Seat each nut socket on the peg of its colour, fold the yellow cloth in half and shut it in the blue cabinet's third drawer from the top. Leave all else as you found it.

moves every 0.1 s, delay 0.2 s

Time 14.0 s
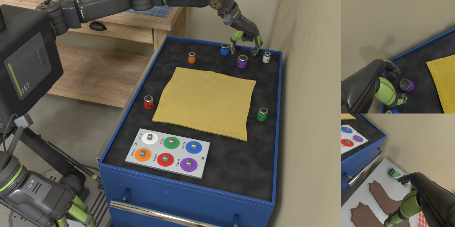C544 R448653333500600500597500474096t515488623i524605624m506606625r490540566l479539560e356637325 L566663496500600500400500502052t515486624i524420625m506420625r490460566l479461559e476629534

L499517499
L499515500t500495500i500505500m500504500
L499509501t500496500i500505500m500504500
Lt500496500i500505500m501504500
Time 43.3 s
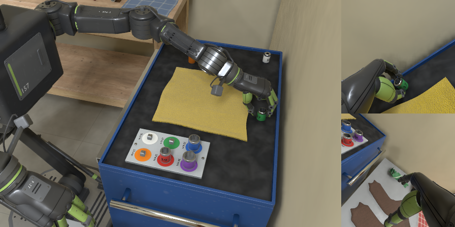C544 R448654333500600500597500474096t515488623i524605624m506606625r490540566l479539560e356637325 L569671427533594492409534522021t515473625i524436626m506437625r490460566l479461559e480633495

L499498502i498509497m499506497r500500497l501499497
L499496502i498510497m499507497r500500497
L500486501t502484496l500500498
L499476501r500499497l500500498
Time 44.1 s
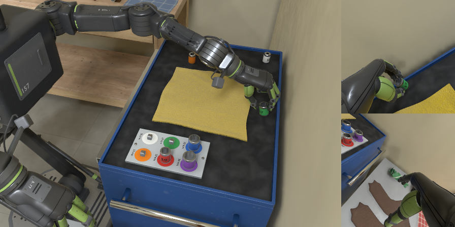C544 R448654333500600500597500474096t515488623i524605624m506606625r490540566l479539560e356637325 L569659427533594492409534523018t515470624i524436626m506438624r490459559l479460553e480627495

L453494484502517504500l500499499e501494523
L452497484502518504500r500499499e500493520
L452498484503517504500r500498499
L451500483503517505500
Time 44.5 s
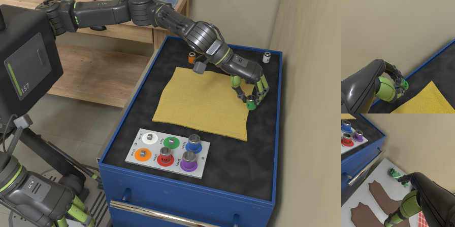C544 R448653333500600500597500474096t515488623i524605624m506606625r490540566l479539560e356636325 L550653420527596488415529544017t514470624i524437626m506439624r490458556l478458551e480624505

L451499482503517505500
L451499483503518505500
L452499483502518505500
L452499484502517505500
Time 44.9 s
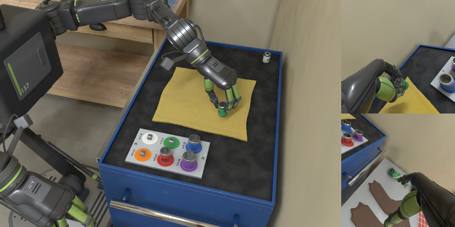C544 R448654333500600500597500474096t515488623i524605624m506606625r490540566l479539560e356637325 L529653412518598488428521566017t514470624i524437626m506439624r490457556l478458551e480623508

L452499483503517504500e499496496
L454500483503517504500
L463507487502513503500
L474516492501509503500
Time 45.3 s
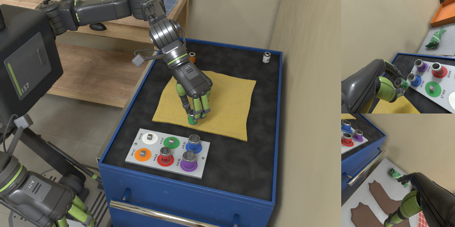C544 R448653333500600500597500474096t515488623i524605624m506606625r490540566l479539560e356637325 L511653406510599488443515581017t514470624i524437626m506439624r490457556l478458551e480622506

L486521497500505502500
L495521500
L500512502
L499503501
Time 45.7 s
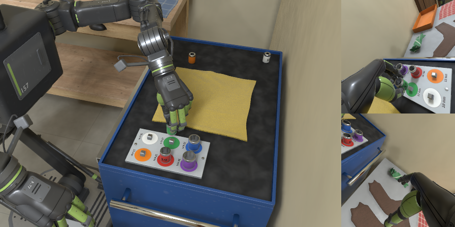C544 R448654333500600500597500474096t515488623i524605624m506606625r490540566l479539560e357637324 L501661403506599489453512587017t514470624i524437626m506439624r490457556l478458551e480627506

hold
hold
L501501502498504502500
L502504502497508504500
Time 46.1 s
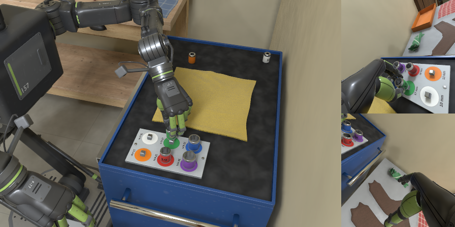C544 R448654333500600500597500474096t515488623i524605624m506606625r490540566l479539560e356637325 L501663403506599489452512587017t514470624i524437626m506439624r490457556l478458551e480627506

L501508503498506503500
L500510502
L499510501
L498508501
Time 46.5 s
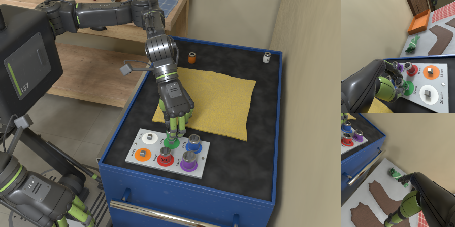C544 R448654333500600500597500474096t515488623i524605624m506606625r490540566l479539560e356637325 L502665403501599486459513590017t514470624i524437626m506439624r490457556l478458551e481631507

L498504502t503480494i498513496m500506498
L499502502
L499500502
hold
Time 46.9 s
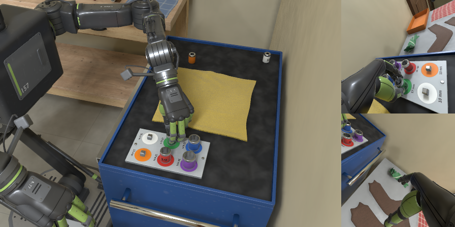C544 R448654333500600500597500474096t515488623i524605624m506606625r490540566l479539560e356637325 L502669403501599486459513590017t514470624i524436626m506438625r490457556l478458551e481633507

Lt503485495i499510497m500505498
Lt501495499i500504499m500502499
L499498501t500501500i500499500m500499500
Lt500503500i499497500m500497500
L499496501t500505500i499495500m500495500
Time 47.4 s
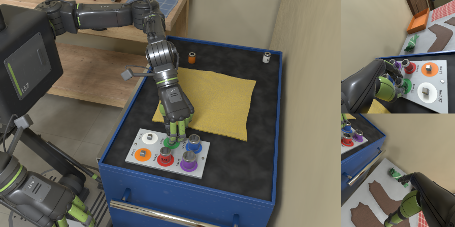C544 R448654333500600500597500474096t515488623i524605624m506606625r490540566l479539560e356637325 L502668403501599486459513590020t514471625i524435626m506437625r490457556l478458551e481633507

L499486501t501506500i499494499m500493500r500502504l501502502e499490500
L500475503l501503503
L502470514500496501500t501504500i500496500m500495501r500502507l500501505
L504471527501492501500m500497500r500500504l500500504
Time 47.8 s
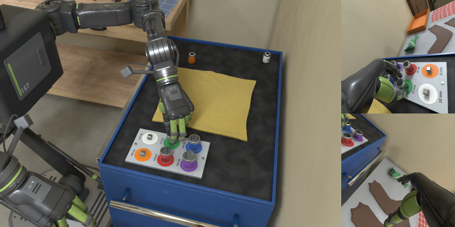C544 R448654333500600500597500474096t515488623i524605624m506606625r490540566l479539560e357637324 L501662403501599486458513590033t515477624i523429625m506430625r490459559l479461554e481629507

L507481541501488501500r500500504l500500502
L509492550501485501500l500500502
L510498555502484501500r500500502e492495542
L509499555503483502500l500500502e490494540
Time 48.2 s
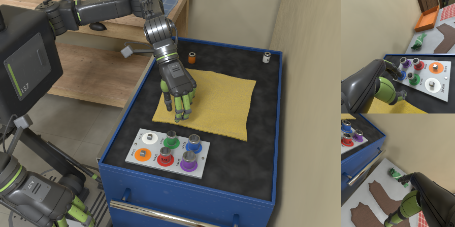C544 R448654333500600500597500474096t515488623i524605624m506606625r490540566l479539560e357637324 L505656418502599487444511582037t515479624i523427626m506427625r490459564l478461557e479625520

L509499555502483502500r500501501e488496538
L509499554502484501500l501500501
L510499555503484501500r500501501l501500501
L510498555503483502500
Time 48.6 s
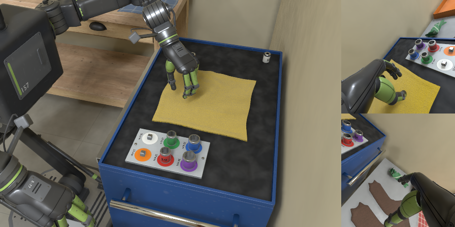C544 R448654333500600500597500474096t515488623i524605624m506606625r490540566l479539560e356637325 L510656444503600491423508564037t515479624i523427626m506427625r490460566l479461559e474624537

L510499555502483502500
L509499555502484502500
L509499555503484501500e481500528
L510498555503483501500e481499525
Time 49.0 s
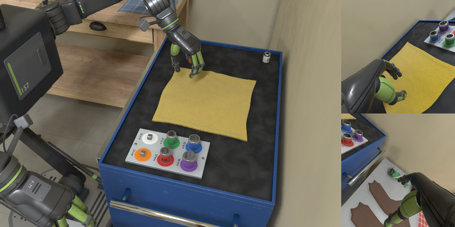C544 R448653333500600500597500474096t515488623i524605624m506606625r490540566l479539560e356637325 L514656468502600495410504543037t515479624i523427626m506427625r490460566l479461560e467625551

L510499554502483501500e481501523
L509500554502484502500
L509501552502484502500
L509503548502485501500
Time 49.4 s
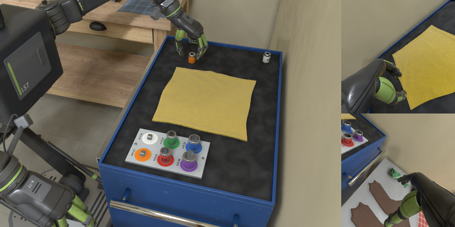C544 R448654333500600500597500474096t515488623i524605624m506606625r490540566l479539560e356637325 L518656488501600497403502523037t515479624i523427626m506427625r490460566l479461560e458626562

L505512532502491500500
L501518515501496500500
L500513504
hold
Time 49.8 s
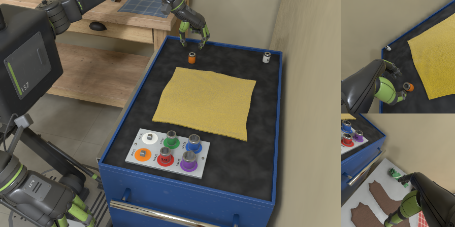C544 R448653333500600500597500474096t515488623i524605624m506606625r490540566l479539560e356637325 L521660502500600499400500508037t515479624i523427626m506427625r490460566l479461560e453629567

L499500500
hold
L499499501
hold
L499504500
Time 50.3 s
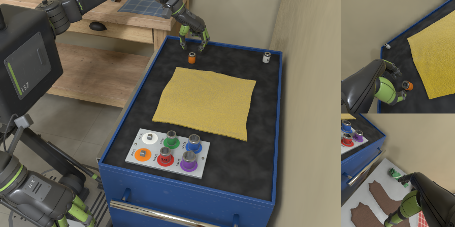C544 R448653333500600500597500474096t515488623i524605624m506606625r490540566l479539560e356637325 L521662503500600500400500508037t515479624i523427626m506427625r490460566l479461560e453629567

L499513499
L498519499t500495500i500506500m500504501
L498519500
L499514501t500495500i500506500m500505500
L499506501t500496500i500506500m500506500
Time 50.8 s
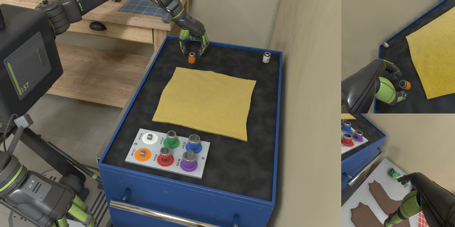C544 R448653333500600500597500474096t515488623i524605624m506606625r490540566l479539560e356637325 L521668502500600500400500508032t515477624i523430626m506429626r490460566l479461560e453631568

Lt500496500i500506500m500506500
L499499500t500496500i500507500m500506500
Lt499500500i500502500m500506500
Li500501499m500506500
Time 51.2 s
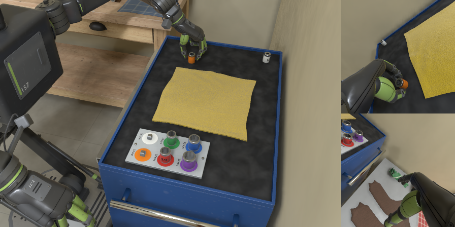C544 R448653333500600500597500474096t515488623i524605624m506606625r490540566l479539560e356637325 L521671502500600499400500508021t515472625i524436626m506436626r490460566l479461560e453632568

Lm500506500
Lt501490498i499507498m500502498r500500499l500500499
L499498500t502483496i499510498m500503497r500500497l500500497
L499497500t502485496i499508498
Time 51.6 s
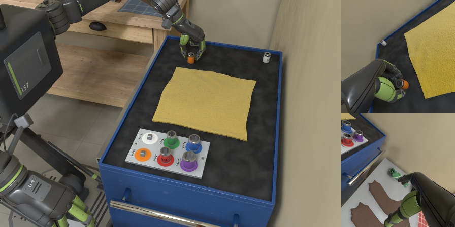C544 R448653333500600500597500474096t515488623i524605624m506606625r490540566l479539560e356637325 L521671502500600499400500508017t515473625i524438625m506443626r490460566l479461559e453632568

L499490501t502485496i499510497m500504498r500500497l501500497
L499479501r500500497
L499467497t502487496i498511496l501499498e505487494
L496458491m499502499r500500497l500500498
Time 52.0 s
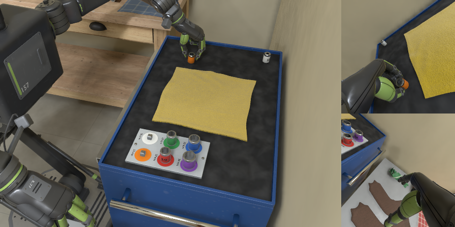C544 R448653333500600500597500474096t515488623i524605624m506606625r490540566l479539560e356637325 L521668502500600499400500508014t514470624i525438626m506443624r491460562l479461556e453631567

L492463479
L486480462500501500500t503487496r499500497l500500498
L482493451501502500500t503486496i497512496r499499498l500499498
L481498448500502500500i497513496
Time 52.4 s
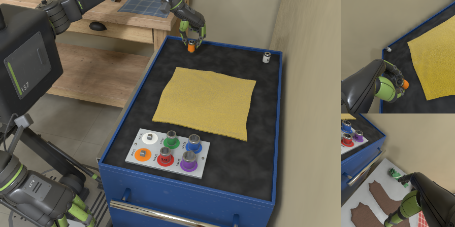C544 R448653333500600500597500474096t515488623i524605624m506606625r490540566l479539560e356636324 L519654496500600499400500508013t514469624i525438626m506444624r491460559l479461554e458625562

L481499448500502500500t504484495i497514495m500503499r500499499l500499499e523488466
L480499448500502501500t504482494i497515495m500504499r500499499l500499499e522486463
L480498448500502500500t504481494i497516495e520486462
L481498449499502500500r500499499
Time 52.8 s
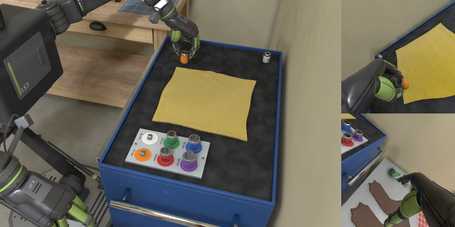C544 R448654333499600500597501474096t515488623i524605624m506606625r490540566l479539560e356636325 L510653471500600500401500511013t514469624i525438626m506444624r490459557l478459552e468620547

L481499449499502500500r500498499
L481500449500502500500
L481499448500502500500
L481498449e508491450
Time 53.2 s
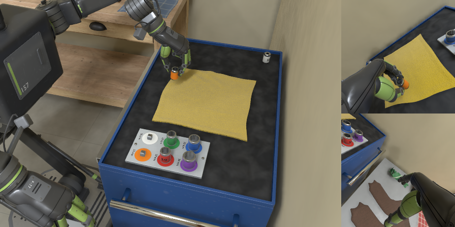C544 R448654333500600500597500474096t515488623i524605624m506606625r490540566l479539560e356636325 L503653451500600500401500514012t514469624i525438626m506445624r490458556l478459551e475616529

L481498449499502500500t504482494i496517494m500502499e504490450
L481499450e501493450
L481499450499502500500e498496448
L481499449500502500500e494496448
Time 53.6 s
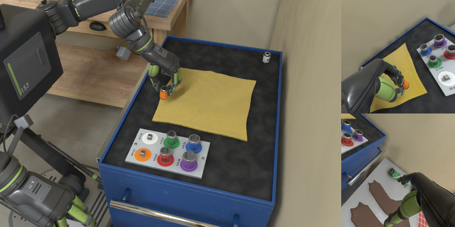C544 R448654333500600500597500474096t515488623i524605624m506606625r490540566l479539560e356636325 L495653428500600500401500516012t514469624i525438626m506445624r490457556l478459551e477613507

L481498449500502499500
L481498450499502499500
L483503455499502500500
L486511465
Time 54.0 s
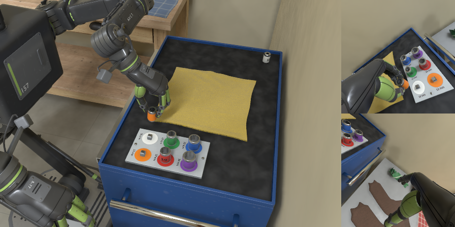C544 R448654333500600500597500474096t515488623i524605624m506606625r490540566l479539560e357637324 L487653406500600501402500519012t515469624i524438626m505445624r490457556l478459551e474611485

L491518478499501499500t505482494i496518493m501501500
L496522491e498509489
L499518500
L499508502
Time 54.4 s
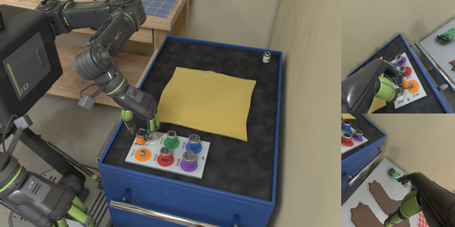C544 R448654333500600500597500474096t515488623i524605624m506606625r490540566l479539560e357637324 L482659392500600500402500521013t515469624i524438626m506445624r490457556l478459551e471615474

L499501502
Lt501482494i498518493m500499500
hold
L500499502500503499500
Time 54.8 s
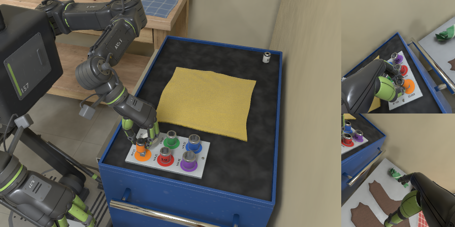C544 R448653333500600500597500474096t515488623i524605624m506606625r490540566l479539560e357637324 L482663392500600500402500521013t517469624i523437626m506445624r490457556l478459551e471616474

L500501504499508497500
L500502505497511496500
L500503506497512496500
L500504505498510496500
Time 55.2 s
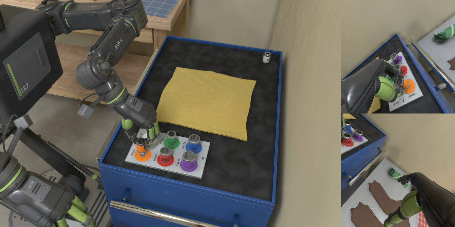C544 R448654333500600500597500474096t515488623i524605624m506606625r490540566l479539560e357637324 L482663393503600499404503528013t514469624i525438626m506444624r490457556l478459551e473617478

L499508502
L499508501t505482494i496518493m500501500
hold
hold
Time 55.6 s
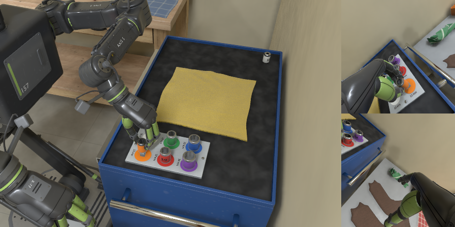C544 R448653333500600500597500474096t515488623i524605624m506606625r490540566l479539560e357637325 L482666393507600495408508538012t514469624i525438626m506444624r490457556l478459551e475619481

hold
L498502501503494500500
L498504500506489500500
L498505500505492500500
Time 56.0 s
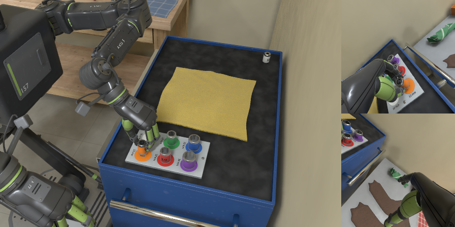C544 R448654333500600500597500474096t515488623i524605624m506606625r490540566l479539560e357637324 L482667393507600497407508535013t516469624i524438626m506444625r490457556l478459551e474619480

L498505501
hold
hold
L499500502
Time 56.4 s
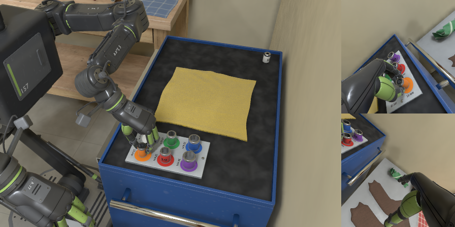C544 R448654333500600500597500474096t515488623i524605624m506606625r490540566l479539560e357637324 L482669393508600502405507529012t515468624i524438626m506444625r490457556l478459551e473619476

hold
L499500502501500500500t503487496i497513495m501500500
Lt501496499i499505499m501500500
L499499502t500501500i500499500m500499500
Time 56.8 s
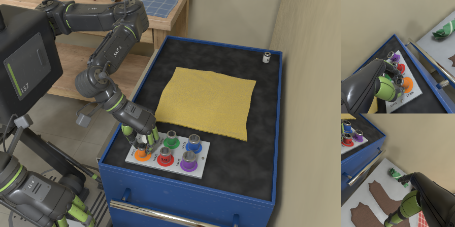C544 R448654333500600500597500474096t515488623i524605624m506606625r490540566l479539560e357637324 L482669393508600502405507529013t515468624i524437626m506444625r490457556l478459551e472619475

Lt500503500i500497500m499497500
L499497501t500505500i500496500m500495500
L499487501t500508500i499494499m500487500r500500503l500501501e497491498
L501476502t500505500i499496499m500490500r500501504l500502505
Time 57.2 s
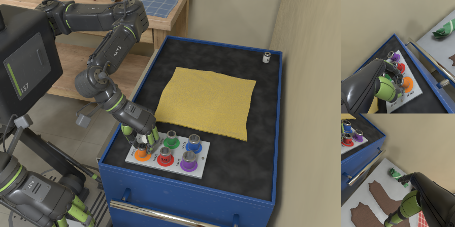C544 R448654333500600500597500474096t515488623i524605624m506606625r490540566l479539560e357637324 L482669393508600503405506529019t515472624i524433626m506441625r490457556l478459551e472619475

L507469509499499500500t500505500i500495499m500491500r500503505l500501504
L514470518499498499500i500498500r500502505
L525480529499498498500r500500504l501500502
L533492536499498497500r500499503
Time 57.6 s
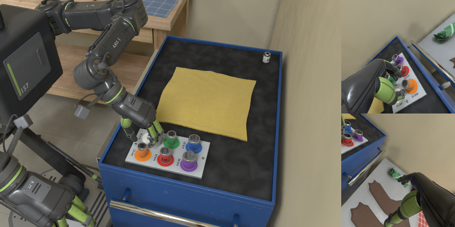C544 R448654333500600500597500474096t515488623i524605624m506606625r490540566l479539560e357637325 L485658396508600502404507528035t515478624i524427625m506429625r490460562l478460555e472613479

L536498539500497497500r500500502l500500502e509499535
L535498540500496498500r500500502l500500502e507499535
L535497539499497497500r500501501e506502536
L535498539499497497500e505505536
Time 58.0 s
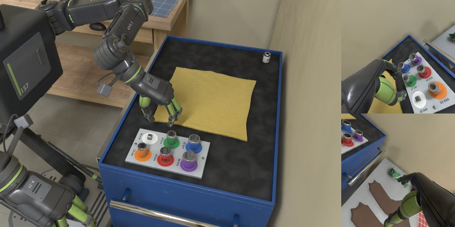C544 R448654333500600500597500474096t515488623i524605624m506606625r490540566l479539560e357637325 L500656412512599502403511523036t515479624i524428626m506428625r490459565l478460558e476613495

L536499540499497497500l500501501e503505534
L536498540499497497500e501504533
L536498540499497497500
L536498539499497497500
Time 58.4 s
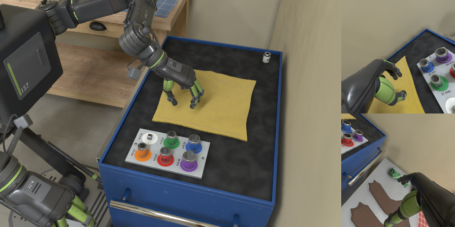C544 R448654333500600500597500474096t515488623i524605624m506606625r490540566l479539560e356637325 L514655426516599501403515520036t515479624i524428626m506428625r490460566l478461559e478615510

L535499539500497497500
L535498540500496497500
L536498540499496497500e496504523
L536498539499497497500e496503520
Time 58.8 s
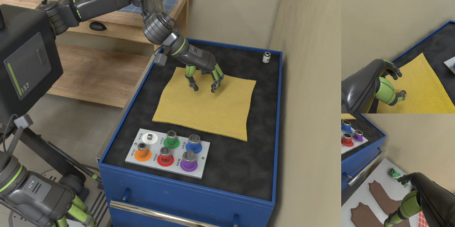C544 R448654333500600500597500474096t515488623i524605624m506606625r490540566l479539560e356637325 L530655442520598501403519515036t515479624i524428626m506428625r490460566l478461559e477618523

L535497540499497497500e496505519
L535498540499497497500e497507516
L535498540499497497500e497506514
L535498539499497497500e498506510
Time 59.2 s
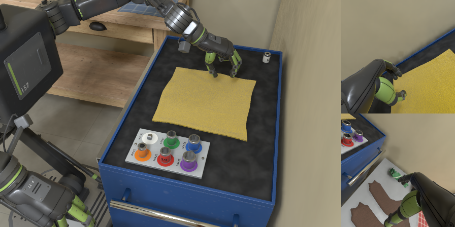C544 R448654333500600500597500474096t515488623i524605624m506606625r490540566l479539560e356637325 L546654459523597501403523510036t515479624i524428626m506428625r490460566l478461559e476620531

L536499539499497496500e498505508
L535499539499497496500
L535497540499497496500
L535498540499496497500
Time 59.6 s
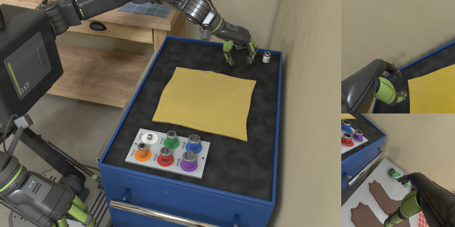C544 R448654333500600500597500474096t515488623i524605624m506606625r490540566l479539560e356637325 L564654477528596500404528505036t515479624i524428626m506428625r490460566l478461559e475622535

L535498539499496497500
L535498538500497496500
L534500537500497496500
L530504532499497497500
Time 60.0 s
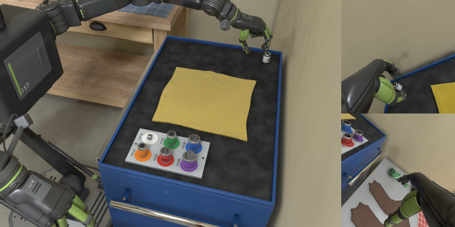C544 R448653333500600500597500474096t515488623i524605624m506606625r490540566l479539560e356637325 L578653491531595500405531500036t515479624i524428626m506428625r490460566l478461559e476625533

L519511521
L508517510
L502512503
hold
